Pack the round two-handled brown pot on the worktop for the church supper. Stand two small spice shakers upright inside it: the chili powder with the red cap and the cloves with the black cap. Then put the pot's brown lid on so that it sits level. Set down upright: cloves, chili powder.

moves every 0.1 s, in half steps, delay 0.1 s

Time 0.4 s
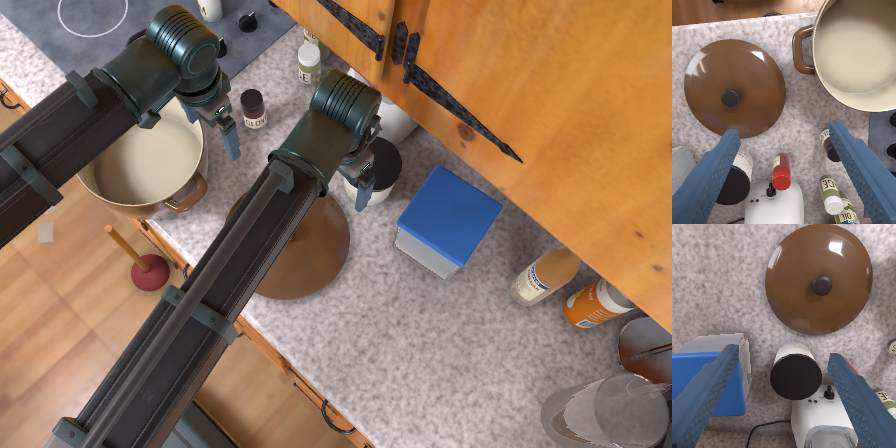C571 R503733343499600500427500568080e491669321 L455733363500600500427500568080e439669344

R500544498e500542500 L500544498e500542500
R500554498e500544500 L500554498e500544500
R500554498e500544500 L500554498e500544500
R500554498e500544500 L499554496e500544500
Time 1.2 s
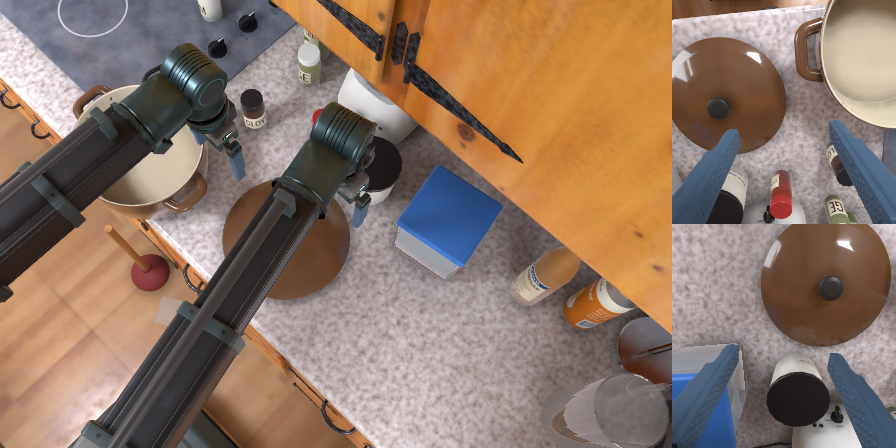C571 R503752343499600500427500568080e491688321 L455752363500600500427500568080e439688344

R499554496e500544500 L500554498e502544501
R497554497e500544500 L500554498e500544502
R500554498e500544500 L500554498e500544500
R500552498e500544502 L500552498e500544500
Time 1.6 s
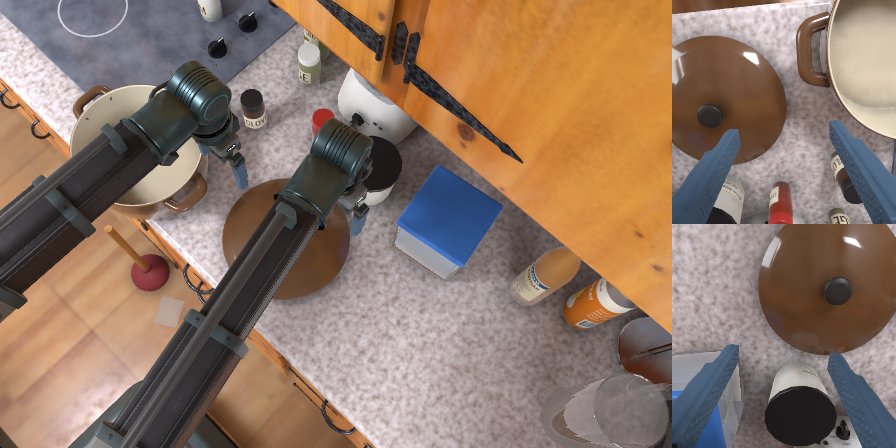C571 R503762343499600500427500568080e491698320 L455762363500600500427500568080e439698344

R500548498e500544502 L498548499e500544500
R498538499e500542500 L498538499e500542500
R498522499e500526502 L500522498e500526500
L500504498
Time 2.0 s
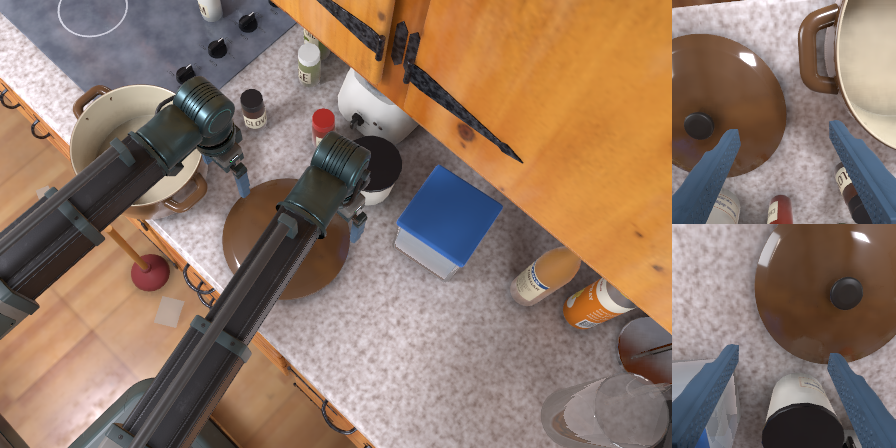C571 R503772343499600500427500568080e491708320 L455772363500600500427500568080e439708344

hold
hold
hold
R513496478505502495500 L503496514505496497500
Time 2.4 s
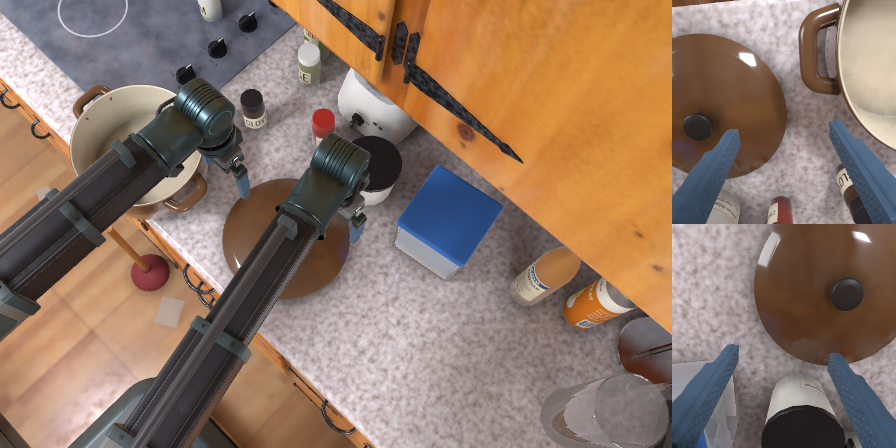C571 R503772343499600500427500568080e491709320 L455772363500600500427500568080e439709344

R525496454512504489500 L506496530510490491500
R536492431517508485500 L509494541514484488500
R546490420518510481500 L511492549517482485500
R548488415517510479500 L510490555519480485500
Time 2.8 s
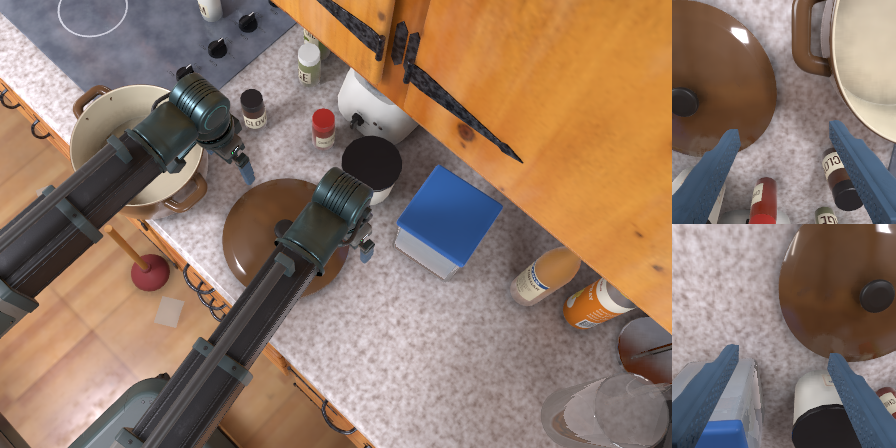C571 R509771332508599509430499571080e490709308 L457771370506600508421500562080e437709345

R548484415519508479500 L511488557519480487500
R548480415519508479500 L511486559520480489500
R548478415517510479500 L511484557522480488500
R549476417517510477500 L508480556522482488500
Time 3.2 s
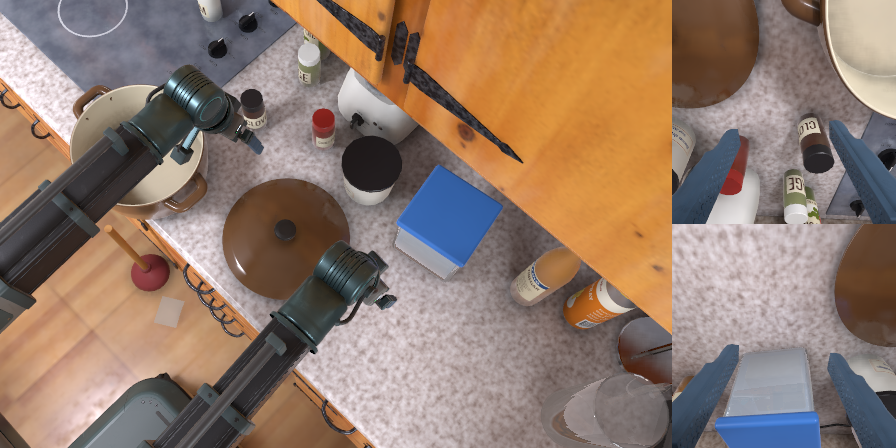C571 R520768314524595522435499576080e489709284 L459769383513596524413500549080e435709348

R548472415517510477500 L508478556522482488500
R546470416515510478500 L508476556522480490500
R545468418515508478500 L509474558522480490500
R547464418515508478500 L509472558523480492500
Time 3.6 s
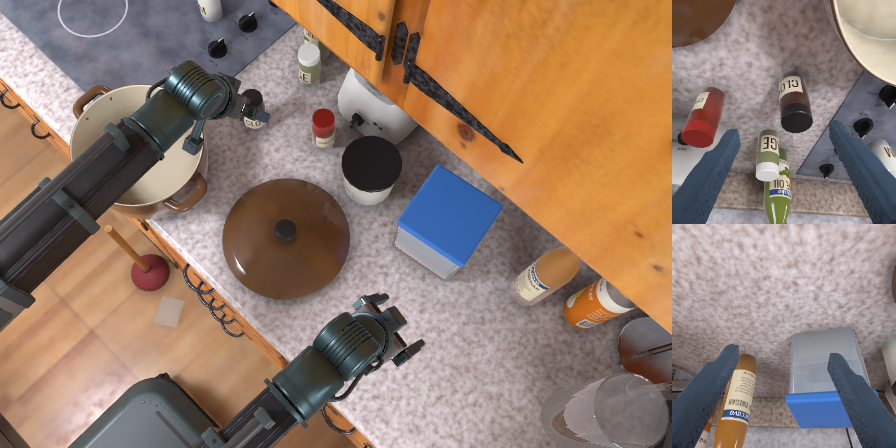C571 R531763296541586530441500580080e487709262 L462765396516590541407500536080e436709350

R545462418515510478500 L506472556523480494500
R539464426513510480500 L507472550519484495500
R532468438510506483500 L504474540517486496500
R525476454507504486500 L502478531514488497500
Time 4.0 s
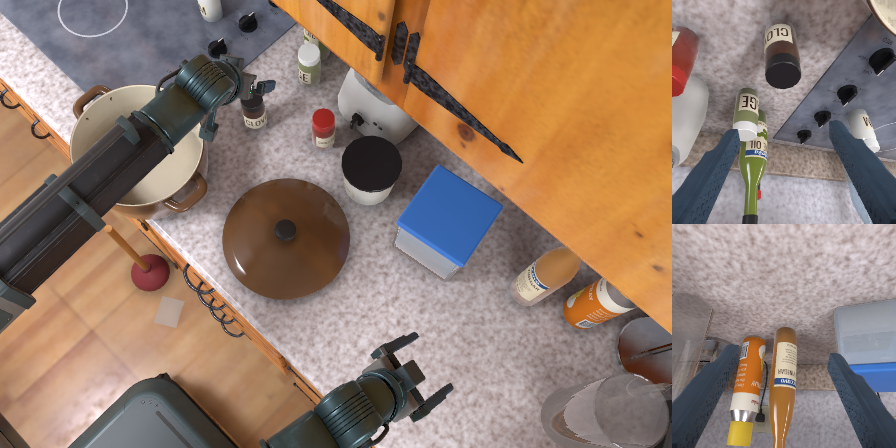C571 R540756280555575536446499584080e485709244 L463760408513582556403500523080e439709353

R516482467504504491500 L501484520510492498500
R508488483503504495500 L501490510
hold
hold
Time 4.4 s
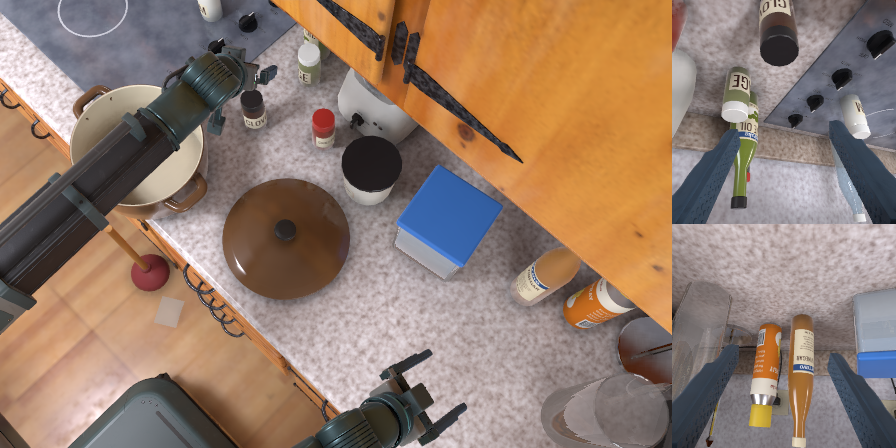C571 R544753274560571537448500585080e485709237 L464758412511578561402500518080e441709354

hold
hold
R497496497
R495496497 L495496497
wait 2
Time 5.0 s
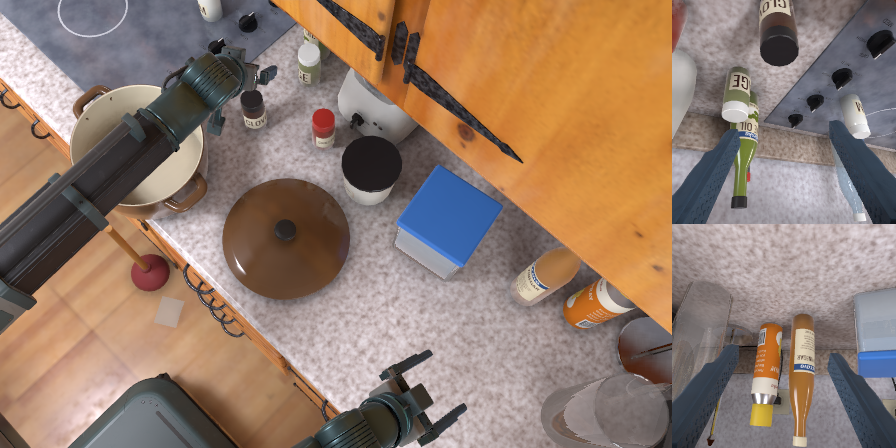C571 R544753274561570537448500585080e484709237 L464758412511578561402500518080e440709353

hold
R500500498 L498500499
R497512497e500514500 L498510499e500514500
R497528497e500530500 L498528499e500530500
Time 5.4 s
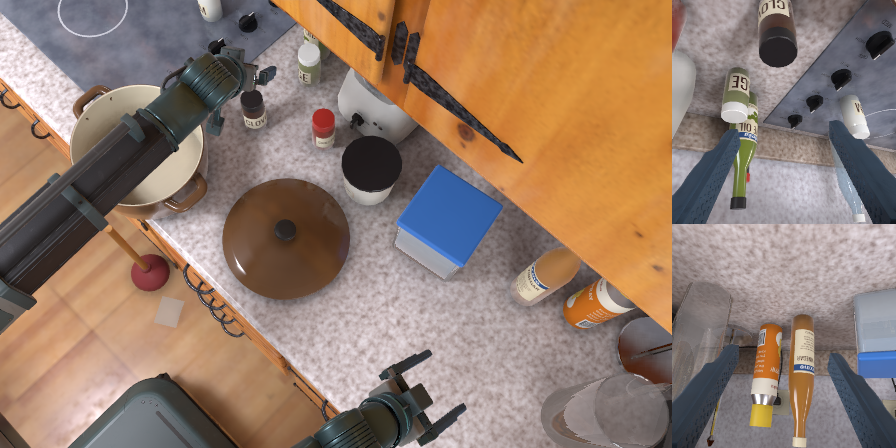C571 R544754274560571537448500585080e485709237 L463759412511578561402500518080e440709354

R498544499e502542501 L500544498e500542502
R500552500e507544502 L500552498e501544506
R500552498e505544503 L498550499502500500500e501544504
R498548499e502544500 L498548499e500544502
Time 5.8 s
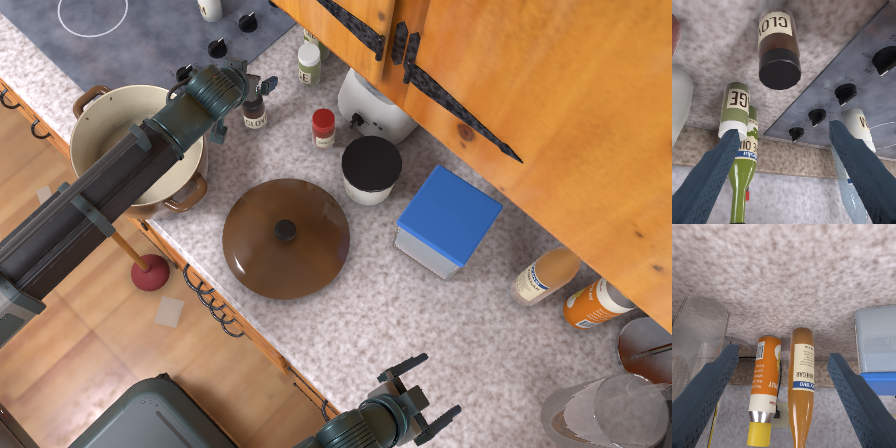C571 R544764274559572536448500585080e485717237 L463768412511579560402500518080e441717354

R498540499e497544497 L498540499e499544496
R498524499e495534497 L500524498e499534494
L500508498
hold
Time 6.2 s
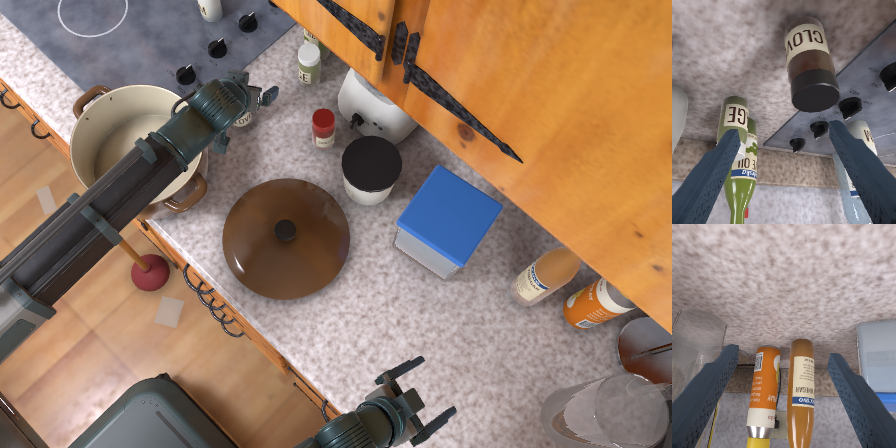C571 R544771274560571537448500585080e485726237 L463776411511578562402500518080e440726353

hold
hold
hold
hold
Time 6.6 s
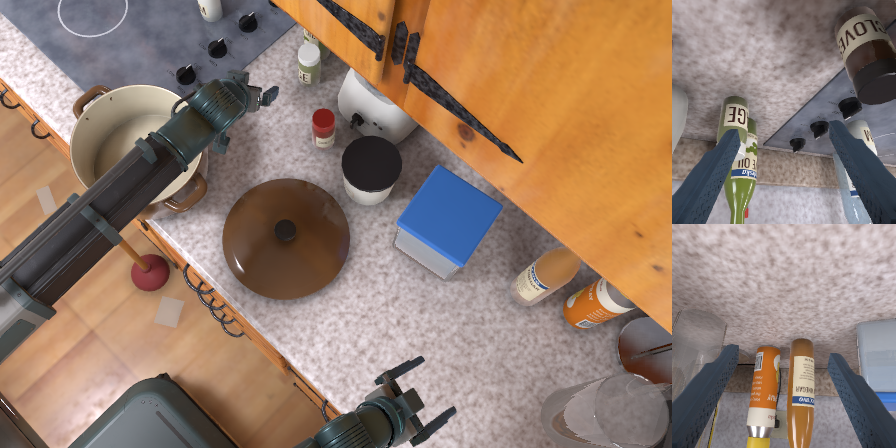C571 R544771274560571537448500585080e484726237 L463776412511578561402500518080e440726353

L487496499500510500500
L478496502500520500500
L468496504500528500500
L464496505500534498500
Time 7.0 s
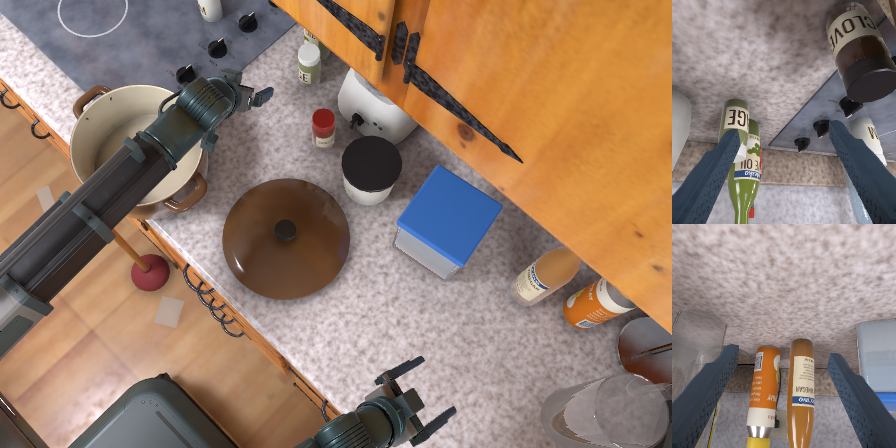C571 R544771274560571537448500585080e484726237 L460776412517578560404500528080e436726354

L460496504500538498500
L461496502500538500500
L466496503500534500500
L471496501500528500500
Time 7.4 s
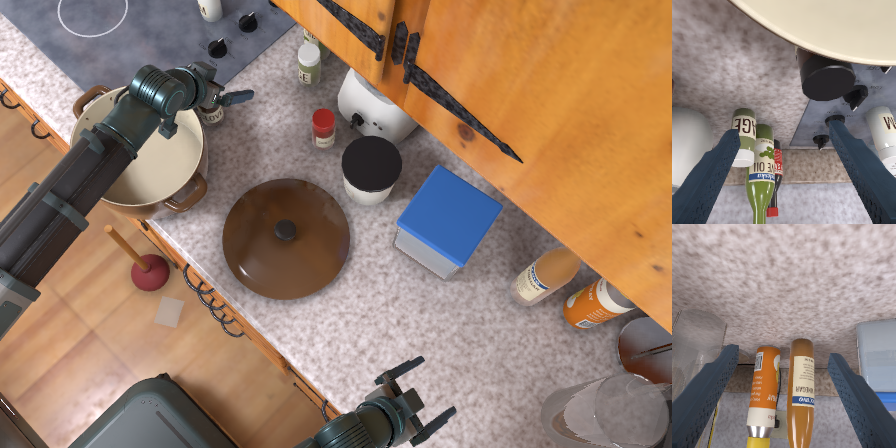C571 R544771274560571537448500585080e485726237 L452776413533578553415500553080e420726357

L477498500500520500500
L484498500500514500500
L492496500500508500500
hold
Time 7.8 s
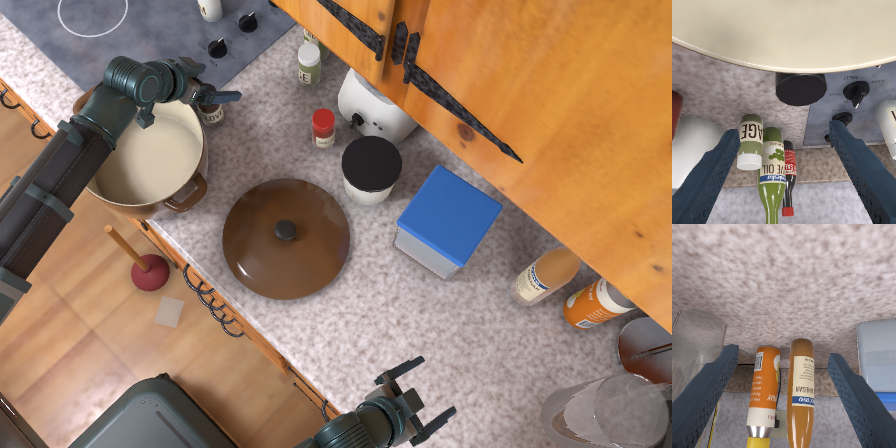C571 R544771274560571537448500585080e484726237 L448776413540578547424500565080e412726361

hold
L485498498
L475498498
L473498499
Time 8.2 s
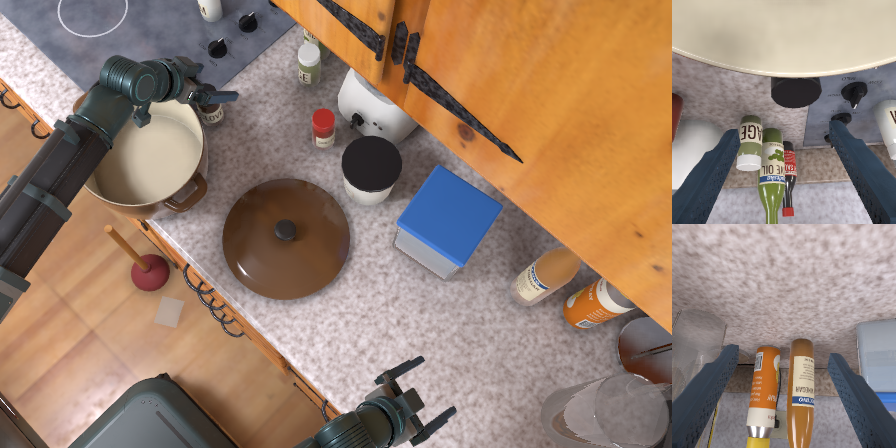C571 R544771274560571537448500585080e484726237 L446776413541578547424500565080e411726361

L479496497
hold
hold
hold
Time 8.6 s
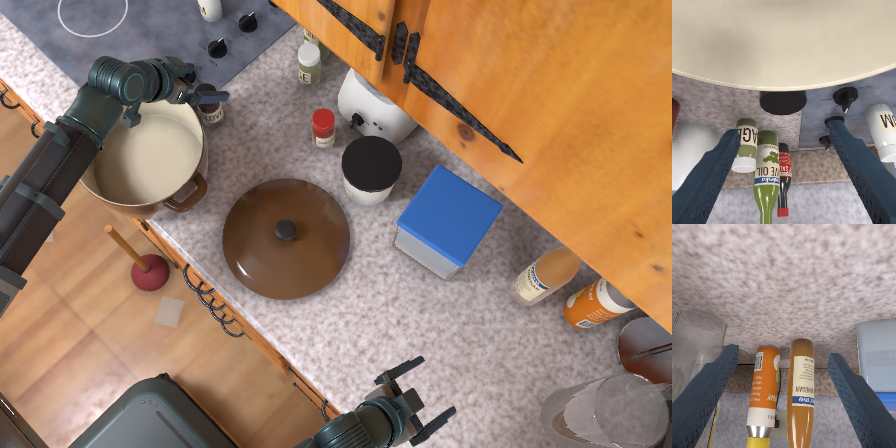C571 R544771274560571537448500585080e484726237 L443776413541578547424500565080e407726361

hold
R500498498 L498498499
R500508498e500512500 L498508499e500512500
R498524499e500528498 L498524499e500528500
R498540499e502540500 L500540498e502540501
R500548498e502544501 L500548498e505544503
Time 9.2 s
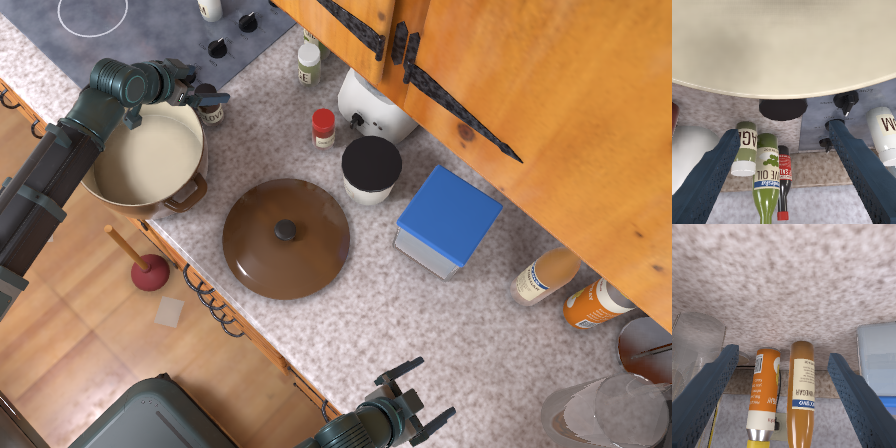C571 R544773274560571537448500585080e485729237 L443778413541578547424500565080e407729361

R500548498e502544501 L500548498e502544501
R500538498e498544499 L500538498502500500500e500544498
R498522499e498528499 L498522499e499528496
hold
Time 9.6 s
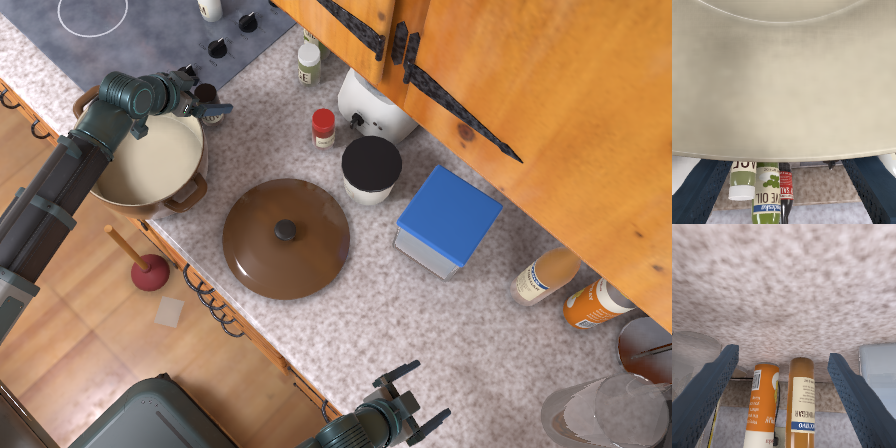C571 R544783274560571537448500585080e485739237 L443788413540578547424500565080e407739361

hold
hold
hold
L500498498500502500460
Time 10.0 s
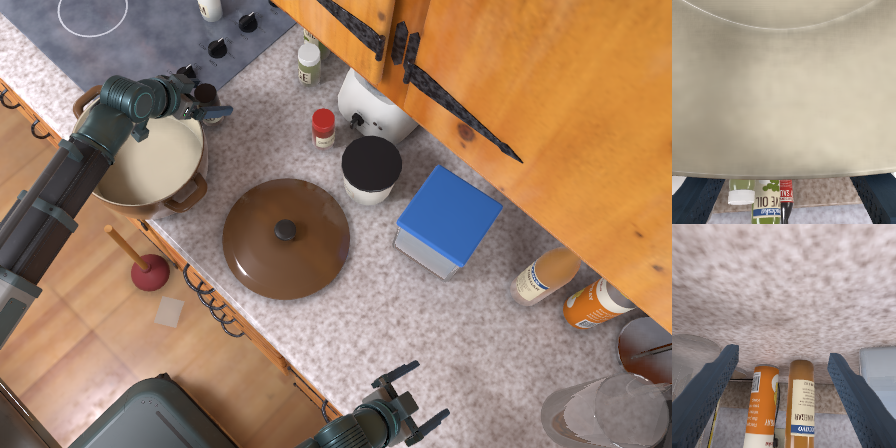C571 R543784274560571537448500585080e484740237 L443789413540578548424500565080e407740361

L501498498500502500460
L500498498500500500460
L500498498500500500460
L500496498500500500460
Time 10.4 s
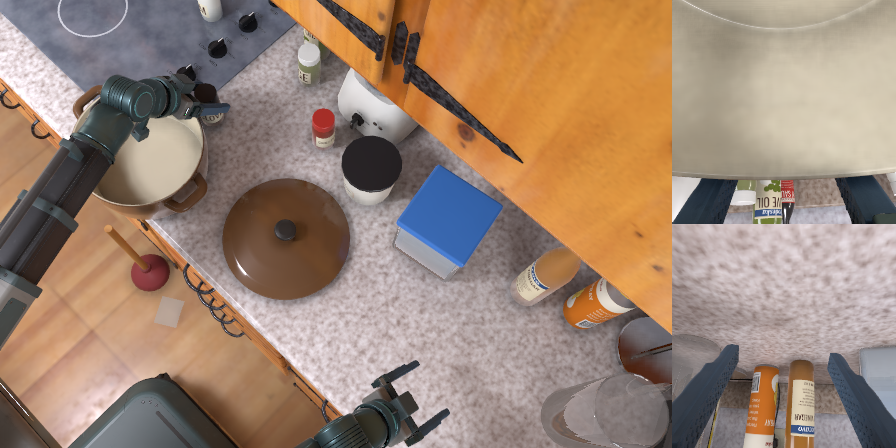C571 R544784274560571537448500585080e484740237 L443789413540578547424500565054e407740361

L500496498500500500460
L498496499500500500490
L498496499500500500490
L498496499500500500490
hold
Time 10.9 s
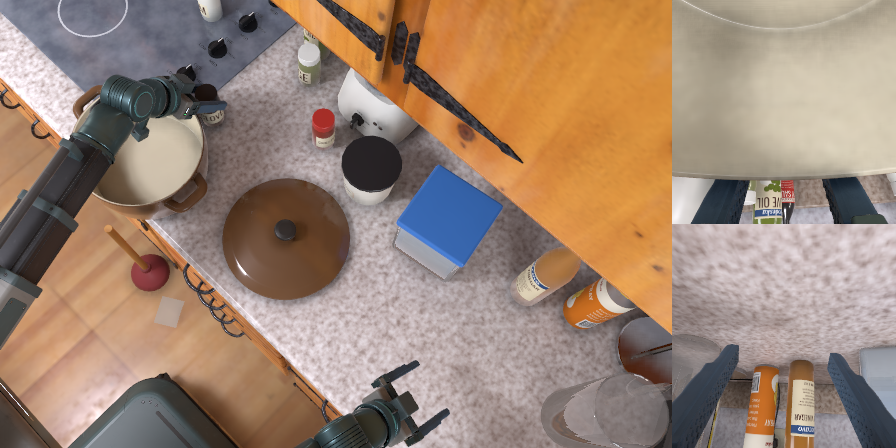C571 R544784274560571537448500585080e484740237 L443789413541578547424500565045e407740361

hold
R500494498 L500494498
R500484498e500488500 L500484498e500488498
R500470498e500474500 L499470496e500474498
R498458499e500462498 L497456497e499462496
R498446499e497456497 L498446499e497456495
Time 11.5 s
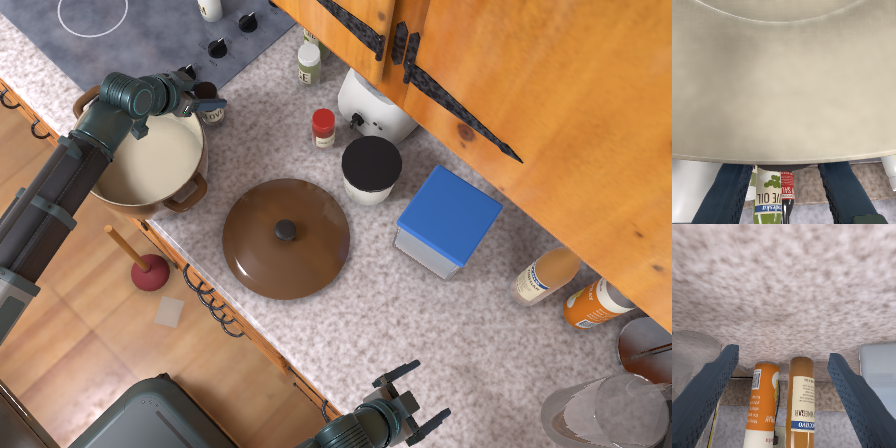C571 R544782274560571537448500585080e485737237 L443787413540578547424500565045e407737361

R498438499e493456496 L498438499e494456493
R498440499e495456495 L500438498e494456493
R500446498e500456498 L500444498e499456496
R500448498e500456498 L500446498e500456498
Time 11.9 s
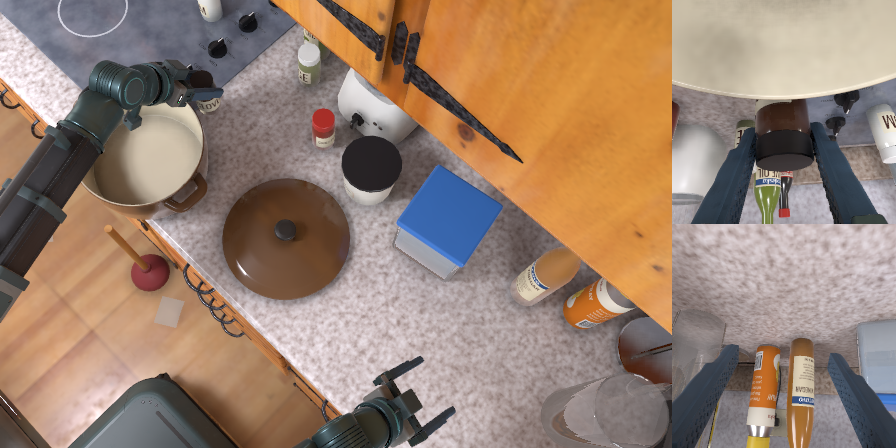C571 R543771274562569538448500585080e484727237 L443776413542577548424500565045e407727360

R500446498e500456498 L498446499e500456498
R497446497e498456499 L498446499e498456499
R497446497e500456498 L498444499e500456498
R500446498e500456498 L500444498e499456496
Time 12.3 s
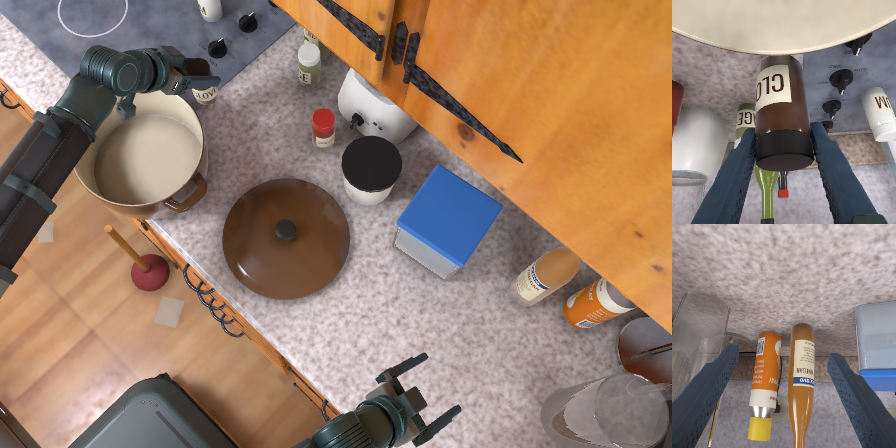C571 R544761274562569538448500585080e484717237 L443766413541577548424500565045e407717360

R500448498e502456500 L499446496e500456498
R500456498e505456503 L497454497e503456503
R498470499e505466503 L498468499e503466505
R498486499
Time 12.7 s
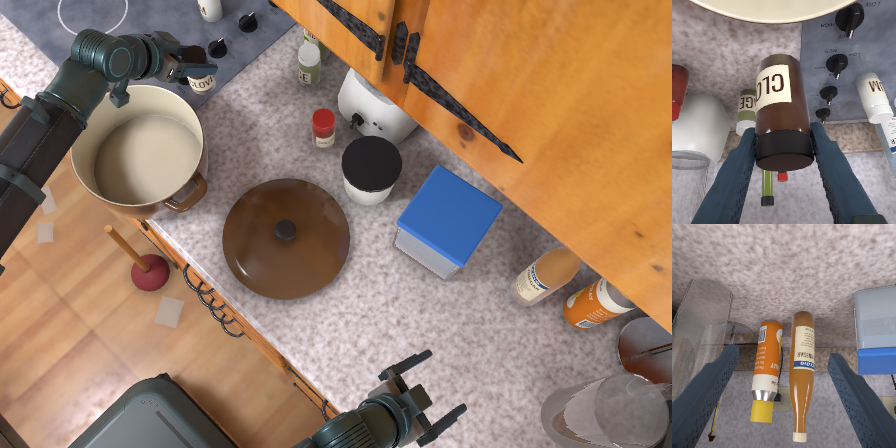C571 R544751274561570537448500585080e484707237 L443756413541578548424500565045e407707360

L500496498
hold
hold
hold
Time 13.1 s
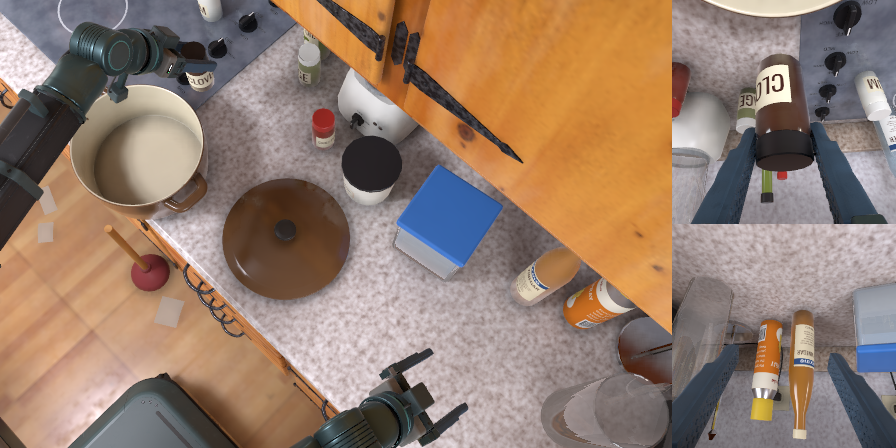C571 R544750274560571537448500585080e484705237 L443755413541578547424500565045e407705361

L485494475502492500500
L469494452502484500500
L453492430502478500500
L446492419502474500500
